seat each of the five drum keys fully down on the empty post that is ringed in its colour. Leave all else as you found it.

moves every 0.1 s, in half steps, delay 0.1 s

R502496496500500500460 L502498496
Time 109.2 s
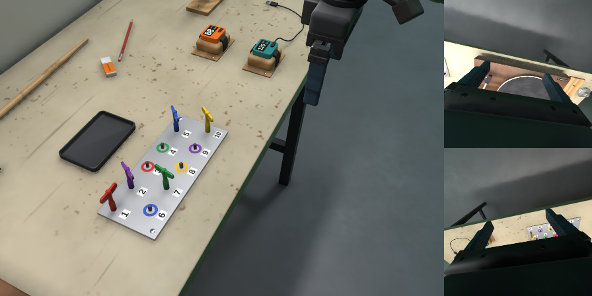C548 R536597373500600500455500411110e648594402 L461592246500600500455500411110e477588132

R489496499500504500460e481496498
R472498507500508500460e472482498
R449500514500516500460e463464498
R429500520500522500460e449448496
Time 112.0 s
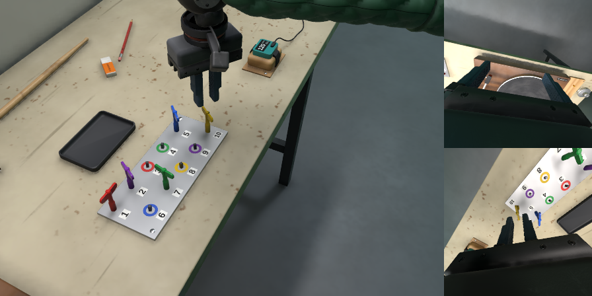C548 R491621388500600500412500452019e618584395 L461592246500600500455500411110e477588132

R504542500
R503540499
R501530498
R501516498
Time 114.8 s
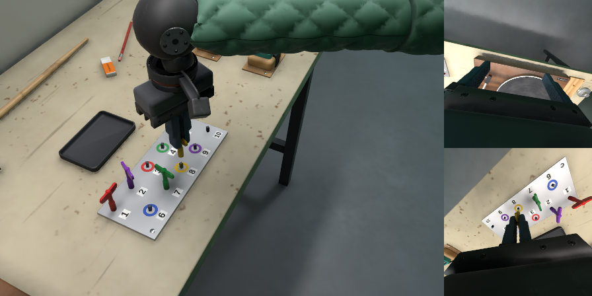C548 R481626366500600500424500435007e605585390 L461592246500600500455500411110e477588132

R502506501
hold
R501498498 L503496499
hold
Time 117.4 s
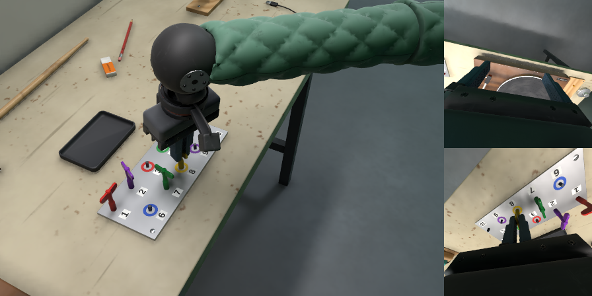C548 R480632366489599512424500434007e609588391 L461592246500600500455500411110e477588132

R501504498
hold
R501490498
R503470499e491488496
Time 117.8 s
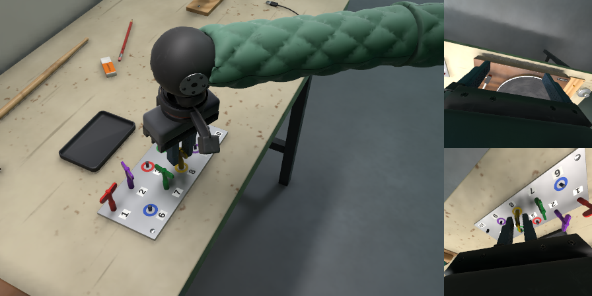C548 R480634366490599512424500434020e609589391 L461592246500600500455500411110e477588132

R502450496
R499444488497492497500
R493458477491484491500
R482476458487480490500
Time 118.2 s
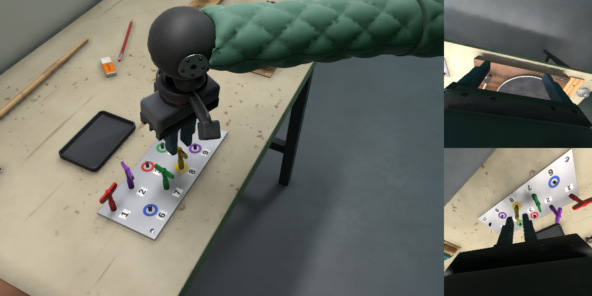C548 R480624365491599510427500431020e606584391 L461592246500600500455500411110e477588132

R474494446488478488500
R480512453490480489500
R490524473493484490500
R500532491e475514486
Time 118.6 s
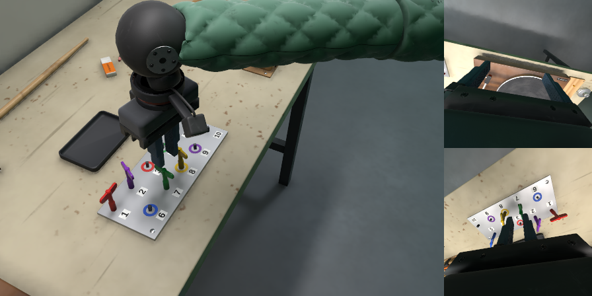C548 R475625356498600501438500421020e598586386 L461592246500600500455500411110e477588132

R503534495
R503526499
R501514498
hold
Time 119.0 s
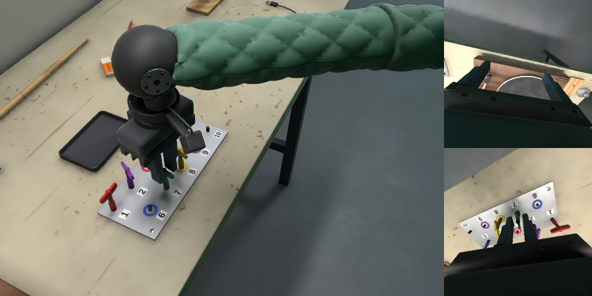C548 R475632355500600500440500420020e598588386 L461592246500600500455500411110e477588132

R503500499
hold
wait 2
R501498498500500500480
hold
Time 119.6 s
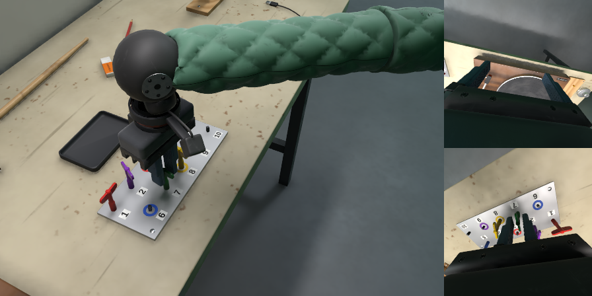C548 R475632355500600500440500420020e598588386 L461592246500600500455500411110e477588132

hold
hold
R503486499
R503468499
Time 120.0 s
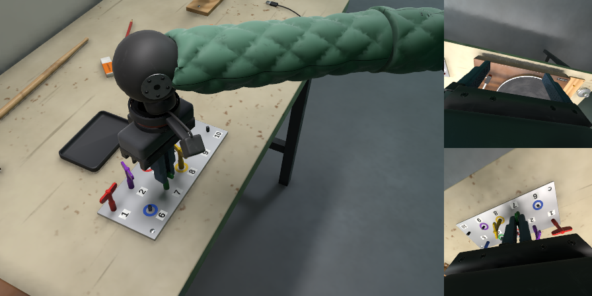C548 R475633355500600500440500420007e598588386 L461592246500600500455500411110e477588132

R500452504500494500500
R499450517498482499500
R495458535500474500500
R493472558500468500500
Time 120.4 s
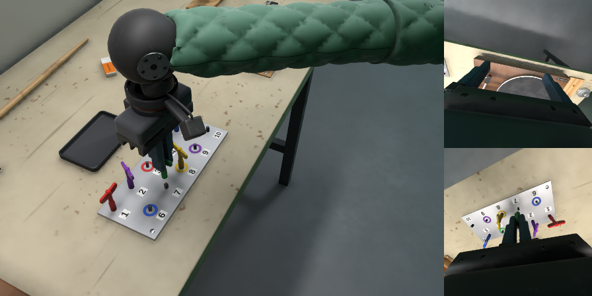C548 R474624357500600500447500415007e597584386 L461592246500600500455500411110e477588132

R490486573500464500500e487486494
R489496576500462500500
R490504568502466501500
R495516548502474501500
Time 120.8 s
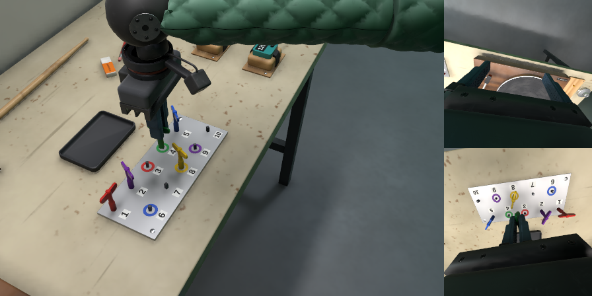C548 R472622371500600499468499405007e598581387 L461592246500600500455500411110e477588132

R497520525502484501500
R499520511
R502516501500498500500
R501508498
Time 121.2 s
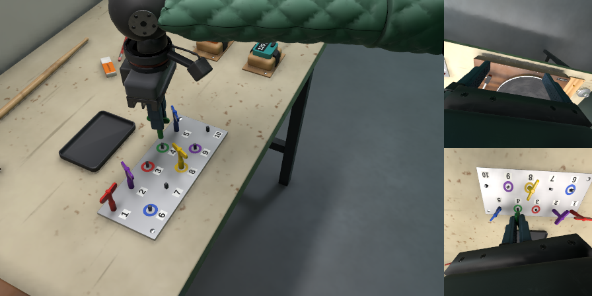C548 R471626378500600500481500402007e598583387 L461592246500600500455500411110e477588132

R501500498
hold
hold
hold
R508498497
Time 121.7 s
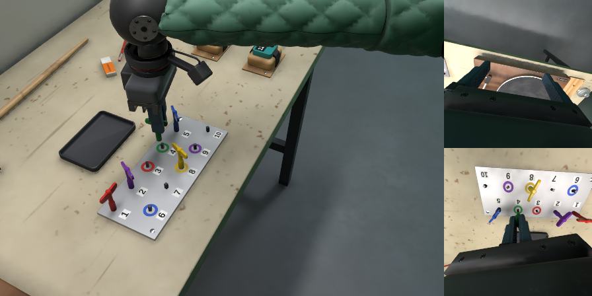C548 R471628378500600500481500402007e598584386 L461592246500600500455500411110e477588132

R511500496500502500500
R508502497499504502500
R504504500500504500500
R503504499500504500500
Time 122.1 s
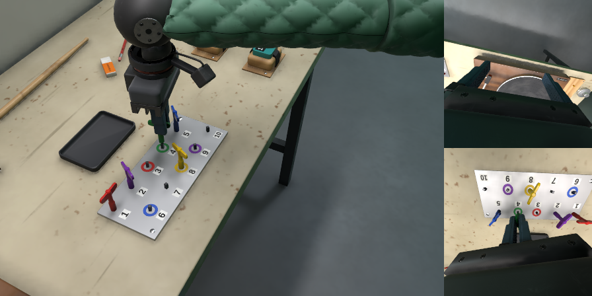C548 R473629378500600500479500402007e599585387 L461592246500600500455500411110e477588132

R501504498
R503502499500496500500
R503502499500490500500
R501502498500496500500
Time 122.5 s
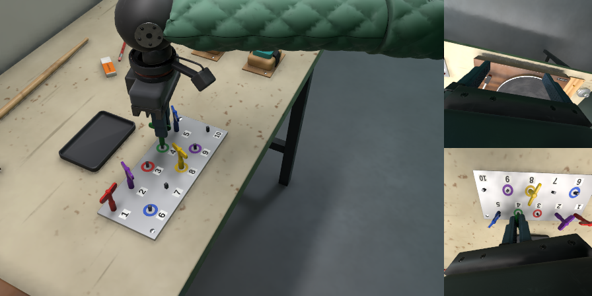C548 R472630377500600500482500402007e599585387 L461592246500600500455500411110e477588132

R501506498500506500500
R501512498500504500500
R503514499
R503506499500498500500
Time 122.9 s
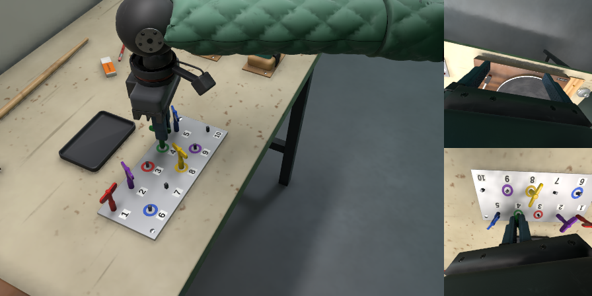C548 R472632378500600500480500402007e599586387 L461592246500600500455500411110e477588132

hold
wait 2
R501500498
R501502498500500500513
hold
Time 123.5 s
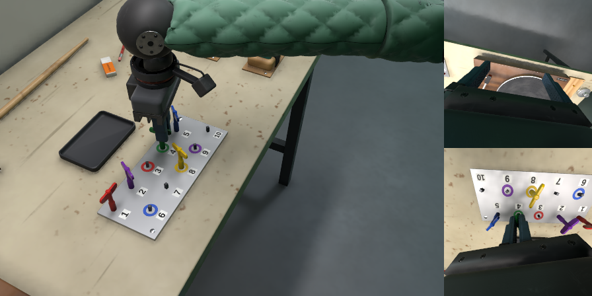C548 R472633378500600500481500402007e599587387 L461592246500600500455500411110e477588132

hold
hold
R503492497
R503470497
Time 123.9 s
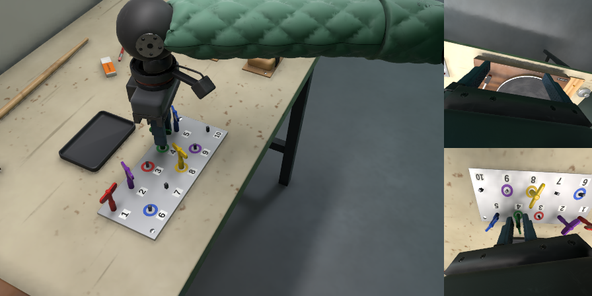C548 R472634378500600500481500402020e599587387 L461592246500600500455500411110e477588132

R502450496500502500500e480478491
R493446486500518500500
R486454469500536500500
R473474448500550500500
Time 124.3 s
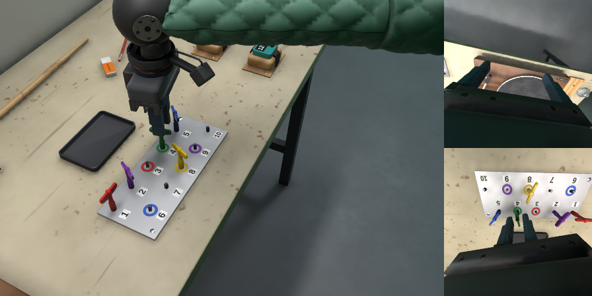C548 R471625376500600500472500404020e597582386 L461592246500600500455500411110e477588132

R463484432500558500500
R462496425500562500500
R463504428500562500500e440508459
R474516446500550500500
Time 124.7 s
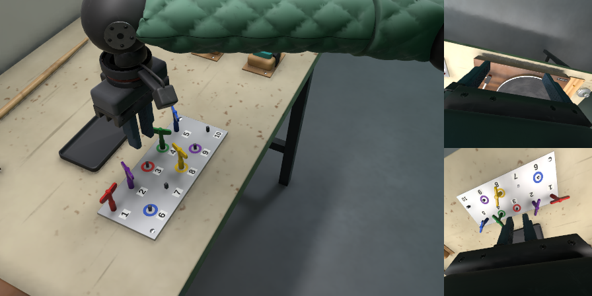C548 R463623362500600500434500425020e587583380 L461592246500600500455500411110e477588132

R485524466500538500500
R494532484499520502500
R500534496
R503528499
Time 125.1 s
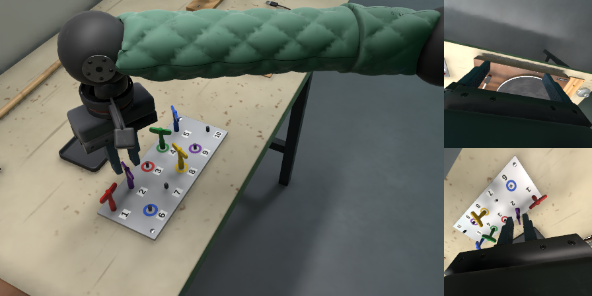C548 R460628355500600500419500442020e585585378 L461592246500600500455500411110e477588132

R503516499500500500500
R502506501
R502500501
hold
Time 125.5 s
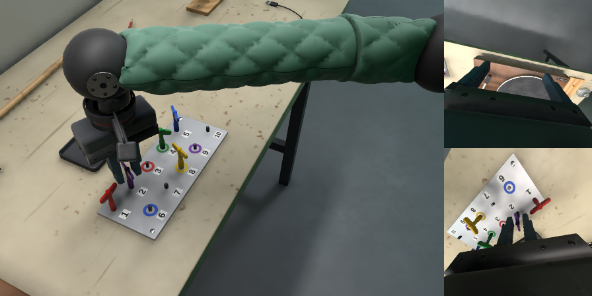C548 R460633355500600500419500442020e585588378 L461592246500600500455500411110e477588132

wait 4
R504496502500500500480
hold
hold
hold
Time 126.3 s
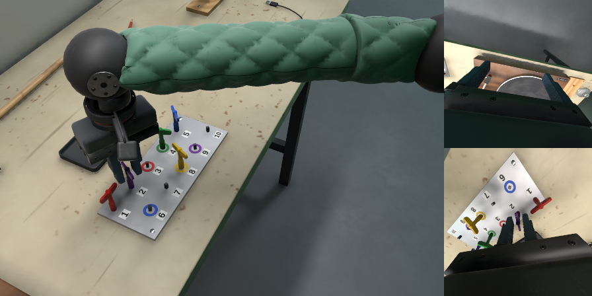C548 R460632356500600500419500442007e585588378 L461592246500600500455500411110e477588132

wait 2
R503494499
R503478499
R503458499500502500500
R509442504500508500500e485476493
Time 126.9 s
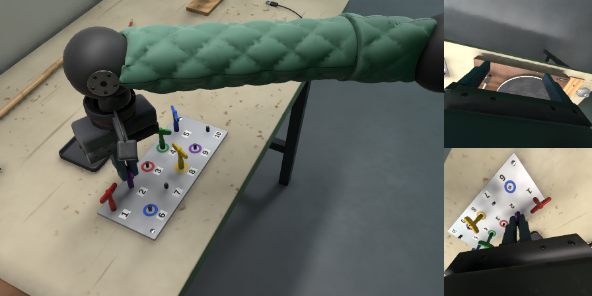C548 R460630356500600500419500442007e585586378 L461592246500600500455500411110e477588132

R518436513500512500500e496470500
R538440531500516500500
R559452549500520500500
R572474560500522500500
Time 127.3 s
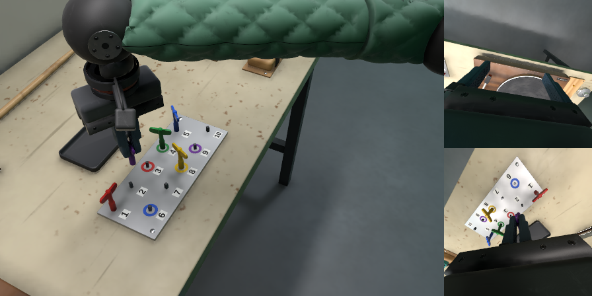C548 R464619359500600500414500449007e588581381 L461592246500600500455500411110e477588132

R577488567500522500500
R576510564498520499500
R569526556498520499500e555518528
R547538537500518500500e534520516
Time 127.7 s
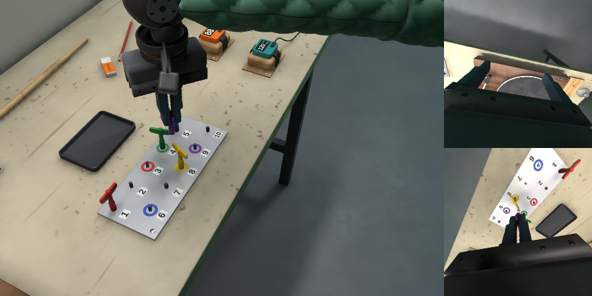C548 R481618373500600500406500465007e608583392 L461592246500600500455500411110e477588132

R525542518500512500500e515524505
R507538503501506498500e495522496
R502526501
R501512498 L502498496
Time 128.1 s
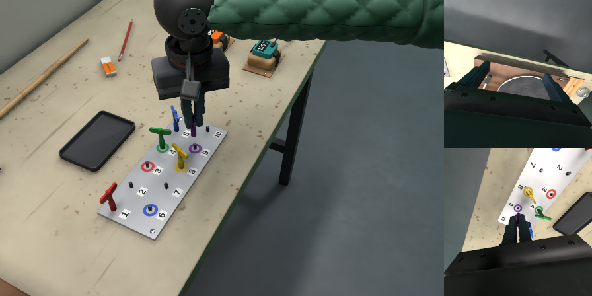C548 R486626377500600500404500472007e611586393 L461592246500600500455500411110e477588132

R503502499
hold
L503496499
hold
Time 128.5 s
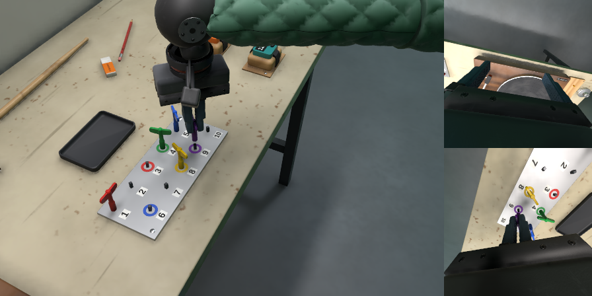C548 R486628378500600500404500473007e612587393 L461592246500600500455500411110e477588132

hold
hold
R503496495499500502500
R504498491497500501500
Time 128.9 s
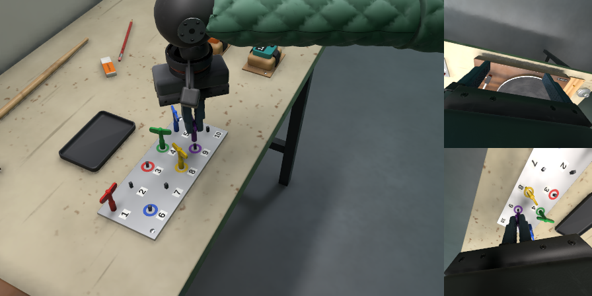C548 R486628377500600500404500472007e612587393 L461592246500600500455500411110e477588132

R503500493498502499500
R502502496500504500500 L501498498
R501504498500504500500
R501504498
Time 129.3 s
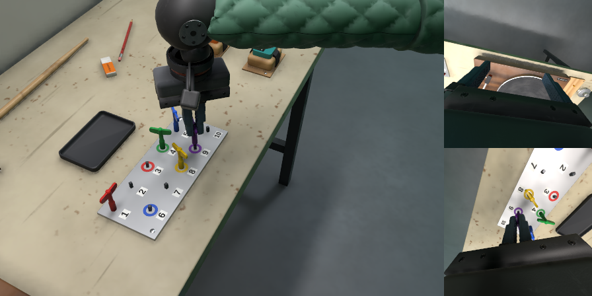C548 R486629377500600499403500474007e612587393 L461592246500600500455500411110e477588132

R501502498500496500500
R501500498500490500500
R501502498500496500500
R501506498502506501500
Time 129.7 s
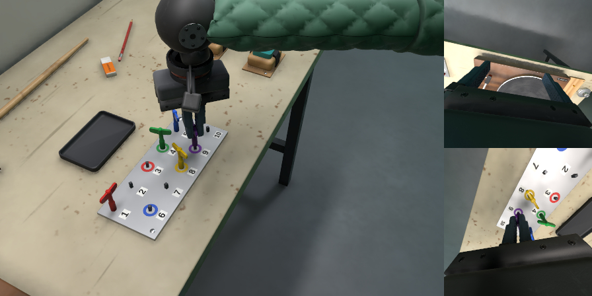C548 R486630376501600499404500471007e612588393 L461592246500600500455500411110e477588132

R501510498
R503510499500500500500
R503506499
R501500498500498500500
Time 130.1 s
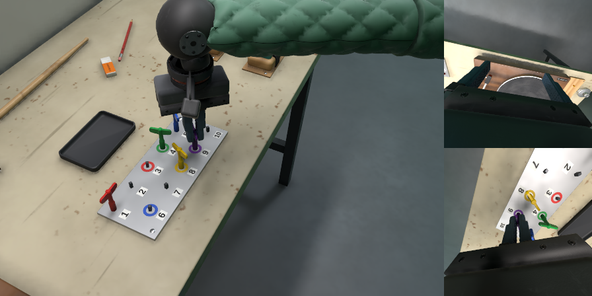C548 R486632376500600499404500473007e612589393 L461592246500600500455500411110e477588132

hold
hold
R503500499500500500513
hold
hold
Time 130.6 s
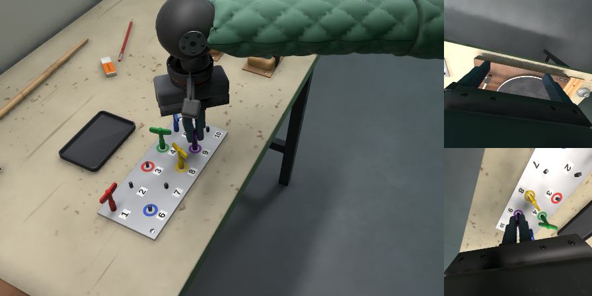C548 R486632376500600499404500472007e612589393 L461592246500600500455500411110e477588132

hold
R502484496
R502462496
R496448505499498502500
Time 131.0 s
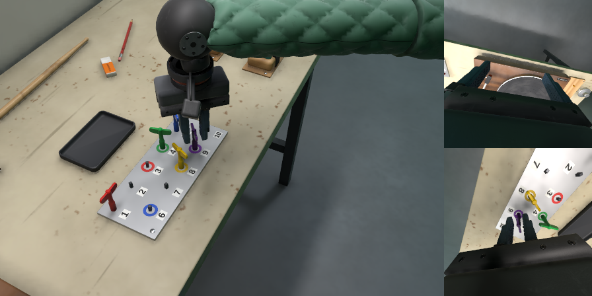C548 R486632376501600499404500473020e612589393 L461592246500600500455500411110e477588132

R488450516499496502500e476478491
R476464533502492501500
R461482550503490499500
R459502551502490501500
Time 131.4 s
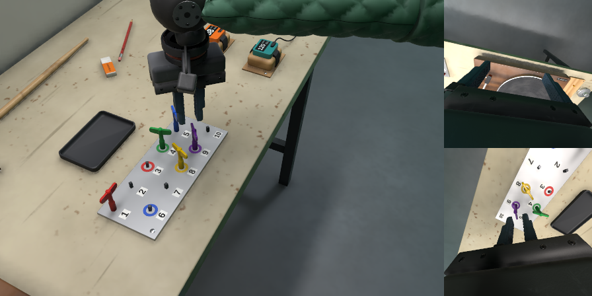C548 R482623382500600499405500468020e607584391 L461592246500600500455500411110e477588132

R471520535502492501500
R487532518
R497534507
R502528501
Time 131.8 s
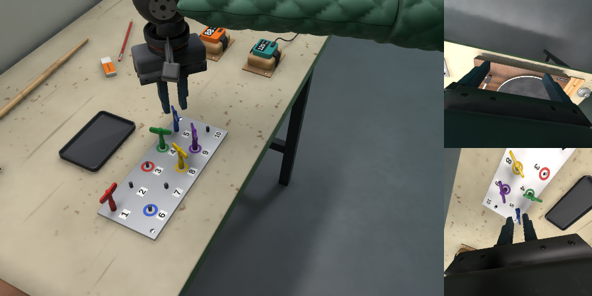C548 R477628389500600500407500464020e604586389 L461592246500600500455500411110e477588132

R501520498
R501512498
hold
hold
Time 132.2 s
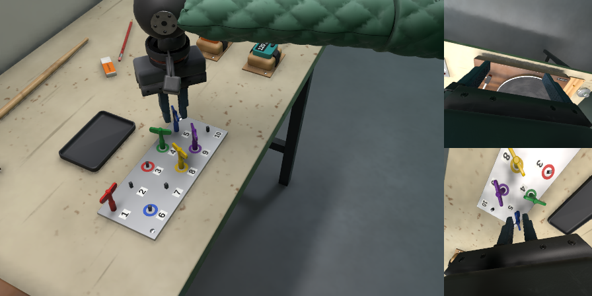C548 R477633389500600500407500464020e604588389 L461592246500600500455500411110e477588132

hold
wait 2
R501496498500500500480
hold
hold
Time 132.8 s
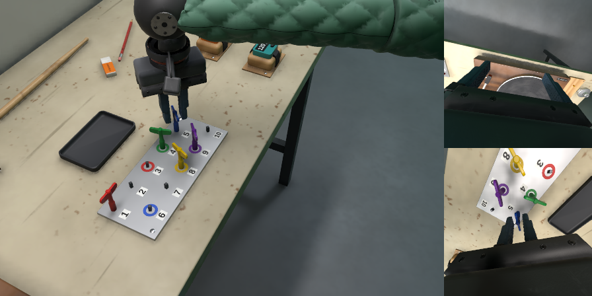C548 R477633389500600500407500464014e604588389 L461592246500600500455500411110e477588132

hold
R503486499
R503468499e484486492
R501450494500502500500
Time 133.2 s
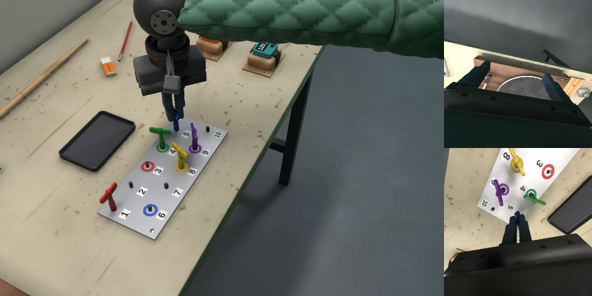C548 R477630389500600500407500464007e604586390 L461592246500600500455500411110e477588132

R500436485500508500500
R497436463500514500500
R491444434500518500500
R488464413500520500500e457496478
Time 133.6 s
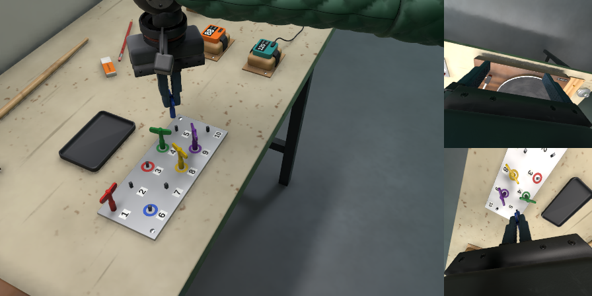C548 R476619384500600500404500471007e603582389 L461592246500600500455500411110e477588132

R486480401500520500500e460500477
R487492399500520500500e455504474
R486496397498520499500e452508471
R486504401498520499500
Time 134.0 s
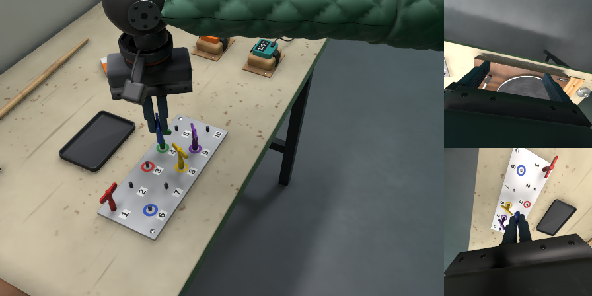C548 R472616360500600500401500488007e595581385 L461592246500600500455500411110e477588132

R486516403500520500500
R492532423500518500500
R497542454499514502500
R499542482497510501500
